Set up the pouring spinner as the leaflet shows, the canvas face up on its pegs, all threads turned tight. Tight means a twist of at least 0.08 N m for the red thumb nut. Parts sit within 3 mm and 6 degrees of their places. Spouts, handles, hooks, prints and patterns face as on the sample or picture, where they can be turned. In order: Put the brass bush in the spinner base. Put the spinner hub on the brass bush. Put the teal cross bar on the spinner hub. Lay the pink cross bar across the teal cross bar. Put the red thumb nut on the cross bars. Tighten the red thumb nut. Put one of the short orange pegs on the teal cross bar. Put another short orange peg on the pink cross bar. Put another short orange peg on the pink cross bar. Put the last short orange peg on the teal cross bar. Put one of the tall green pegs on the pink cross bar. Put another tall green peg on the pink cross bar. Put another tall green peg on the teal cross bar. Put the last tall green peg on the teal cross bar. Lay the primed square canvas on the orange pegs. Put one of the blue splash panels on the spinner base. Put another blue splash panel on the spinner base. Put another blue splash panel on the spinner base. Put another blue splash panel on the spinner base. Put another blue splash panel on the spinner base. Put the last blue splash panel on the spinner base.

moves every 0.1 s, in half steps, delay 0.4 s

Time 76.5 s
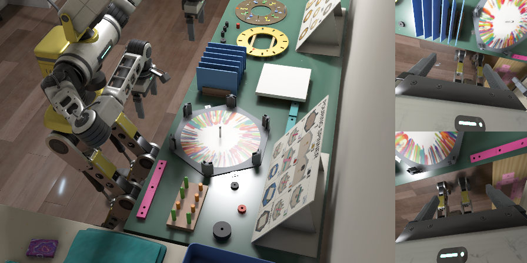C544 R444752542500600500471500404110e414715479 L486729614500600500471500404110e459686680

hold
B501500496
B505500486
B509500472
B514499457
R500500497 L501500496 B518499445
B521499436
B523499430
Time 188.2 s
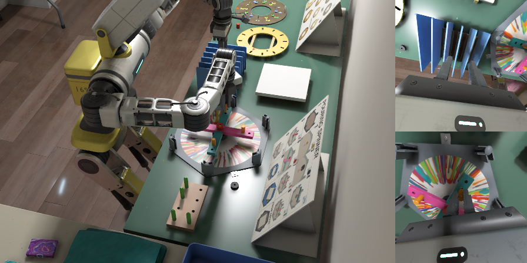C544 R510785572499600497588502547012e484731506 L510762628500600500472500404041e472719688

hold
R500500500
R500500500499500502500
hold
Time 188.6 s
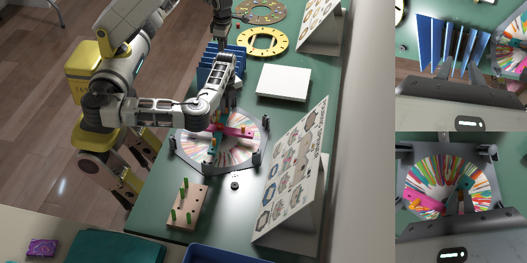C544 R510790573499600495588503547012e484733508 L510762628500600500472500404041e472719688

hold
R500512500
R500522500497500500500
R500528500496500502500
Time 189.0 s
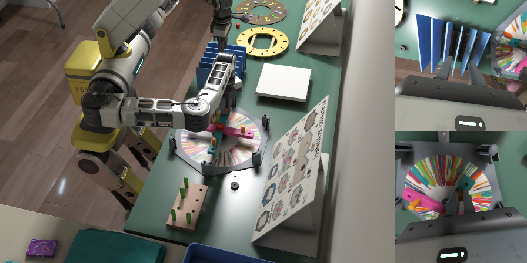C544 R509790573498600495588504547012e484734508 L510762628500600500472500404041e472719688

R500532500496500502500
R500534500
hold
hold
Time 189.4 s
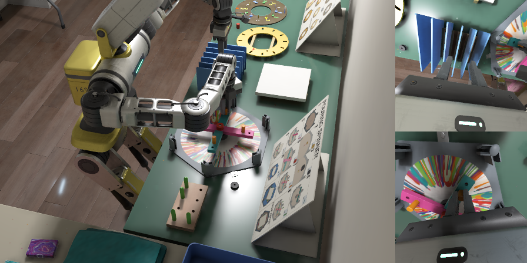C544 R510791573498600493588505547012e484734509 L510762628500600500472500404041e472719688

R498522499
R498510499504498501500
R498496499508500499500
R498484499511500499500
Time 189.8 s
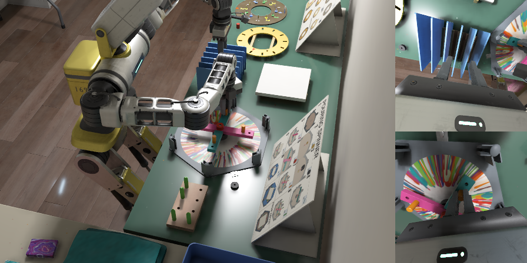C544 R510792573498600491588506547012e484734511 L510762628500600500471501404041e472719688

R498480499511500499500
R500482497510500497500
R500490500
R500496500
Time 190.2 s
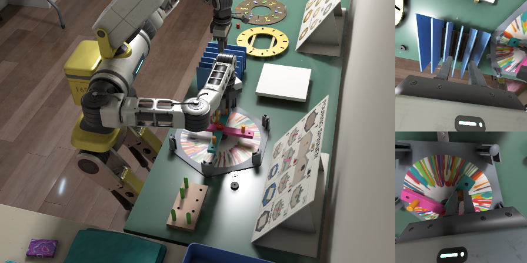C544 R510791573499600495588503548012e484734509 L510762628500600500472500404041e472719688

hold
hold
R500496500
R500490500497500500500
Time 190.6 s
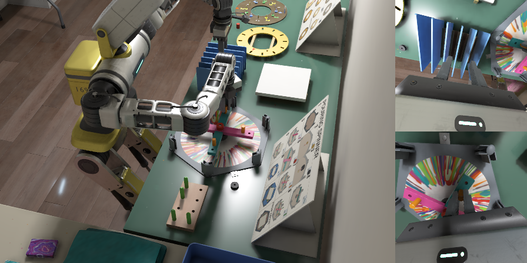C544 R509788572500600500588500548012e484733504 L510762628500600500472500404041e472719688

R502486501496500502500
R502488501496500502500
R500494500494500501500
R500502500494500501500
R499512502
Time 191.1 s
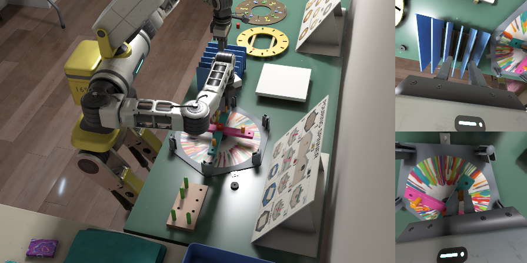C544 R509787572500600500588500548012e484733505 L510762628500600500471500404041e472719688

R499518502
R500520500
R501518498
R501512498
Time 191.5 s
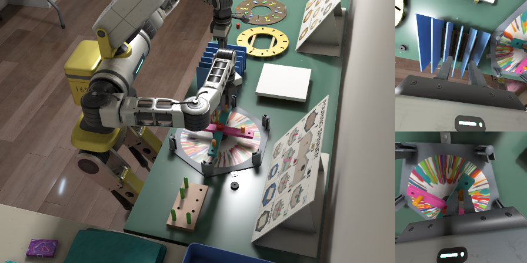C544 R510786572499600496588503548012e484731507 L510762628500600500472500404041e472719688

hold
hold
R500516500496500502500
R500528500494500501500
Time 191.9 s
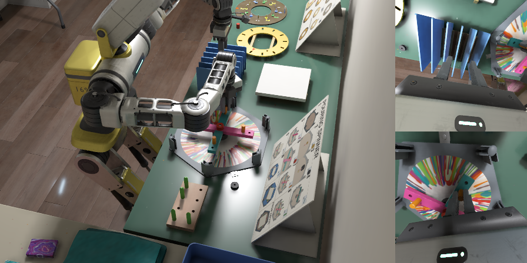C544 R509789573499600496588503548012e484733508 L510762628500600500471500404041e472719688

R500532500494500501500
R500532500496500502500
R500534500
hold
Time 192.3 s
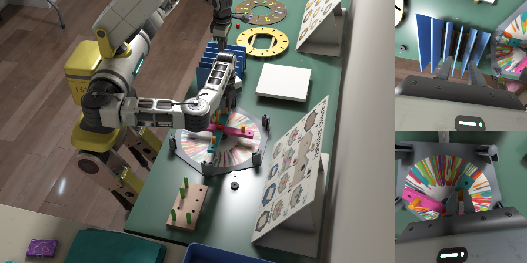C544 R510790573498600495588504548012e484734508 L510762628500600500472500404041e472719688

hold
hold
R498522499504500501500
R498510499506500499500
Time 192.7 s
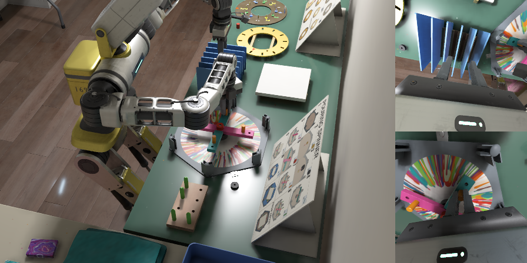C544 R510792573498600491588506547012e484734511 L510762628500600500472500404041e472719688

R498498499508500499500
R498488499511500499500
R498482499511500499500
R498482499510500497500
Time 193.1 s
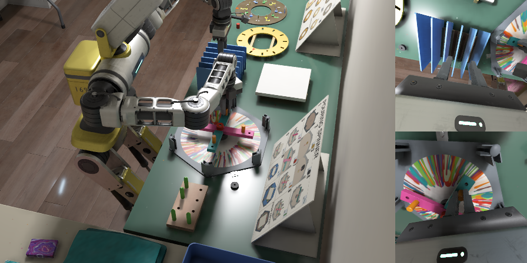C544 R510792573498600491588506547012e484734510 L510762628500600500472500404041e472719688

R498490499
hold
hold
R500504500496500502500
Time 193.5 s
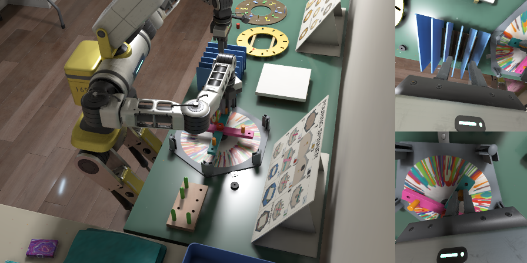C544 R510789572499600498588502548012e484734506 L510762628500600500472500404041e472719688

R500512500493500502500
R502520501490500503500
R502526501488500503500
R499526502
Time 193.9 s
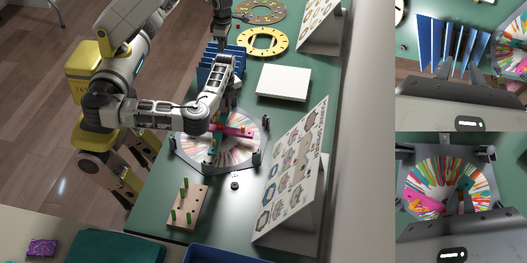C544 R509788572500600501588500548012e484734504 L510762628500600500472500404041e472719688

R499526502496498502500
R500526500499500502500
R500524500
R498512499504500501500
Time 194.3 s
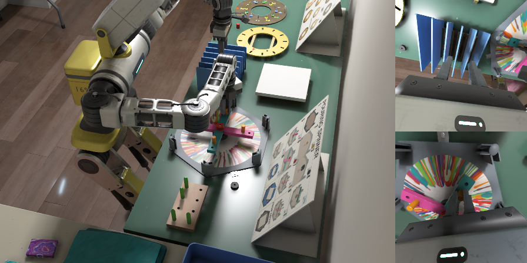C544 R510791573498600494588505547012e484734509 L510762628500600500472500404041e472719688

R498500499507500500500
R498494499510500497500
R498490499510500497519
R498490499507500498500
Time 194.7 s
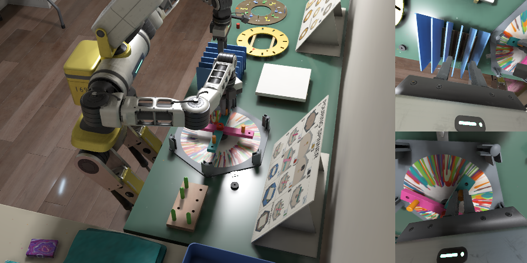C544 R510792573498600491588506547012e484734511 L510762628500600500471500404041e472719688

hold
hold
R500498500
R500486500
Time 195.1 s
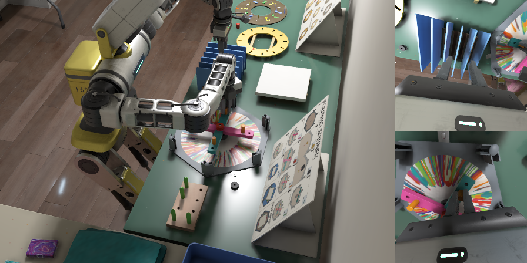C544 R509790572499600497588502548024e484734507 L510762628500600500472500404041e472719688

R500470497
R496450489
R488438476
R474446445
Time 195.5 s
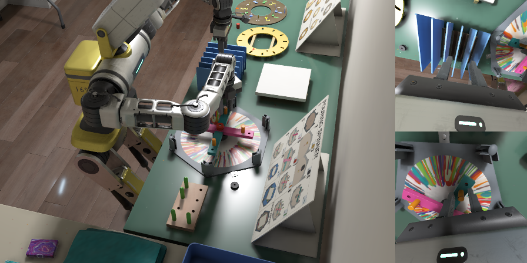C544 R509789572500600498588501548031e484734506 L510762628500600500472500404041e472719688

R462462415
R454478399502500501500
R451488397
R452498395
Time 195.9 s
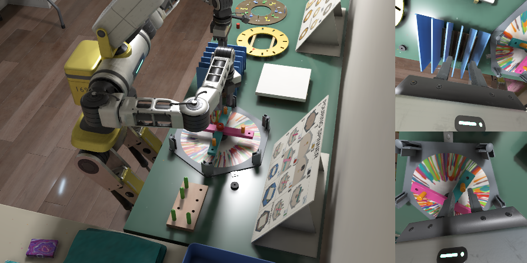C544 R508780570500600498588501548031e484729503 L510762628500600500471500404041e472719688

R450502394500500500500
R450506394
R450510394
R450512394
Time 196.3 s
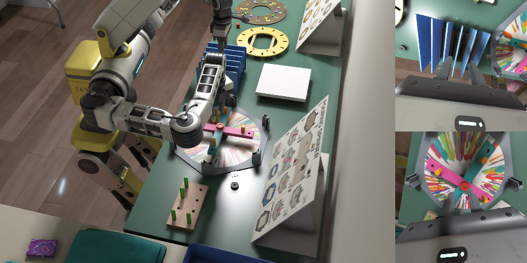C544 R499774550500600499588501548031e477727483 L510762628500600500471500404041e472719688

R450514394502500501500
R451518397
R453522401
R460524411
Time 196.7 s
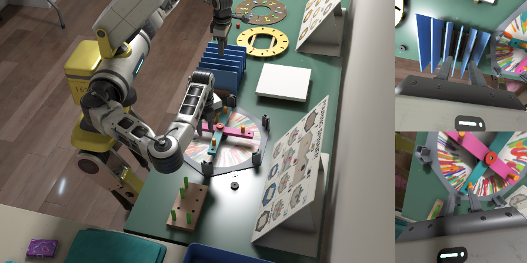C544 R489775528500600499588500548031e462728462 L510762628500600500472500404041e472719688

R466524426
R476524449
R486522472
R494514488500500500500
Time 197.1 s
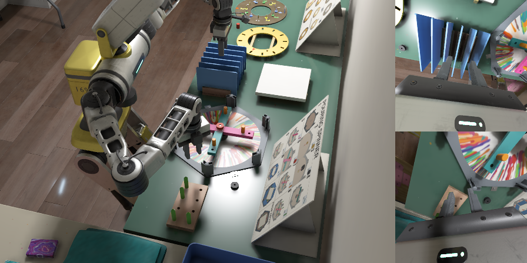C544 R479778506500600501588500548031e438731446 L510762628500600500471500404041e472719688

R498508496
hold
hold
R502500501
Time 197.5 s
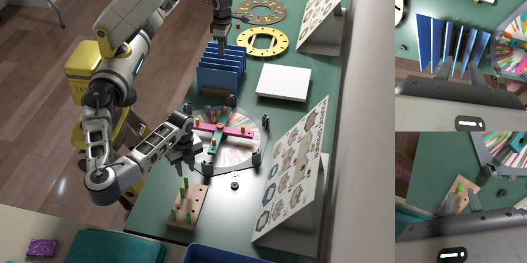C544 R473783494500600500588500548031e423732442 L510762628500600500472500404041e472719688

hold
hold
hold
R500512500
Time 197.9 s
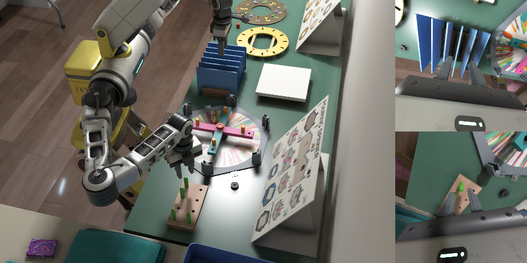C544 R473784494500600501588500548031e422732442 L510762628500600500472500404041e472719688

R500524500
R500538500499500502500
R499546502
R499542502
R500530500
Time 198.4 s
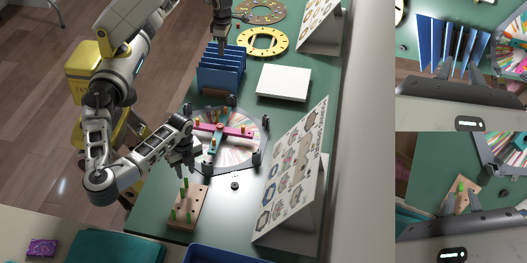C544 R473785494500600500588500548031e422733442 L510762628500600500471500404041e472719688

R500516500
hold
hold
R500500500498500499469
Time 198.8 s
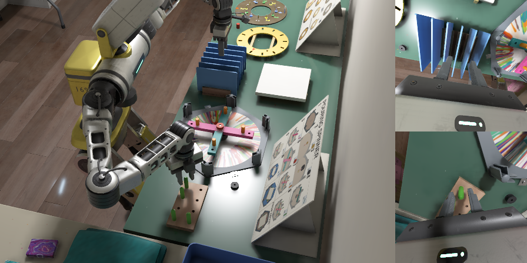C544 R473794494499600500588501548031e423735442 L510762628500600500471500404041e472719688

hold
R500500500500500500500
hold
R500498500
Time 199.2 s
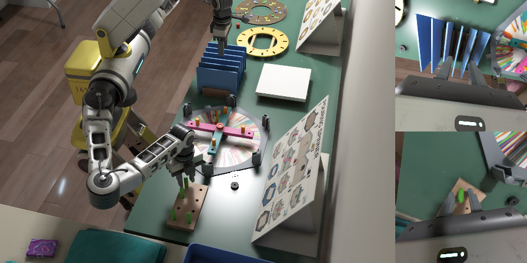C544 R473796494500600500588500548031e423736442 L510762628500600500472500404041e472719688

R500486500
R502470504
R503448522500492500500e522478501
R505432546500484500500e544478506
R505434572500476500500e574482519
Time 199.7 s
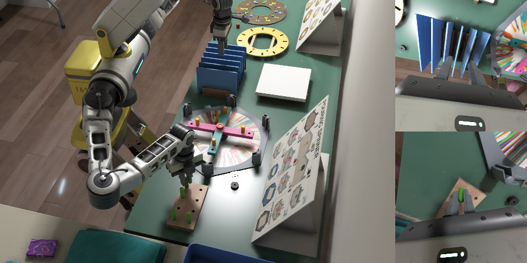C544 R473796494500600500588500548012e423736442 L510762628500600500472500404041e472719688

R505446592502468501500
R507458603502464501500
R509466607500464500500
R509474610500462500500
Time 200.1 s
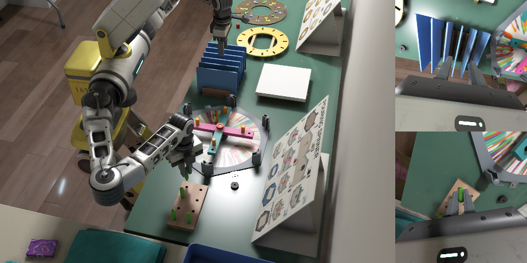C544 R474786499500600499585500553012e428733443 L510762628500600500472500404041e472720688

R509478610500462500500
R509482613503462500500
R509488613503462500500
R507494609500462500500
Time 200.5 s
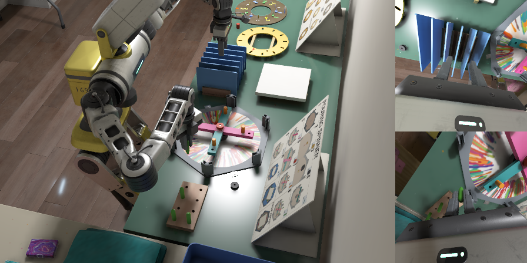C544 R475776520500600499570500572012e450730453 L510762628500600500472501404041e472719688

R507504599500466500500
R505518572503476500500
R503530542503486500500
R502534517
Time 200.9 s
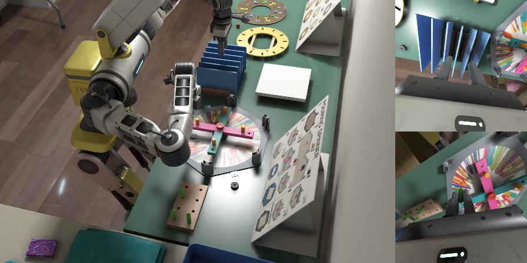C544 R477772543500600500547500588012e471727472 L510762628500600501472501404041e472719688

R501534506
R500524500
R501512498
hold
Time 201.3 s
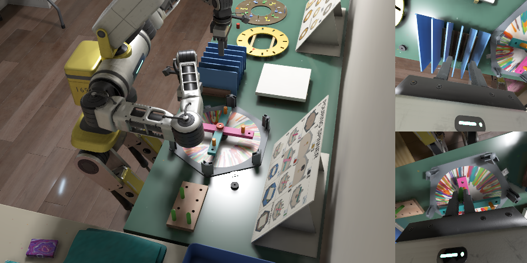C544 R478775559500600500529500596012e479728488 L510762628500600500471500404041e472719688

R500502500
hold
hold
hold
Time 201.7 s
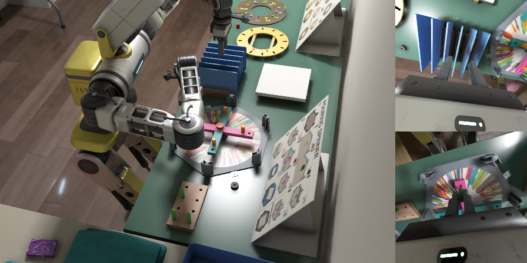C544 R478780560500600500529500596012e479731488 L510762628500600500471500404041e472719688

R497506500498498496500
R496512499497498490500
R496520499
R497524500498500496500
R499526502
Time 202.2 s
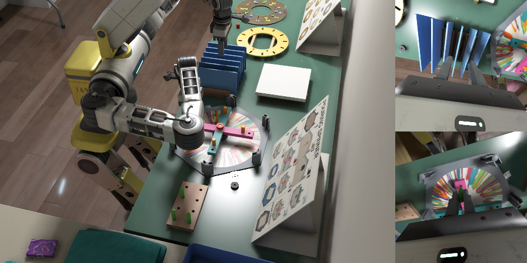C544 R478781560500600500529500596012e479731488 L510762628500600500472500404041e472719688

R500522500
hold
hold
R500504500500500500500
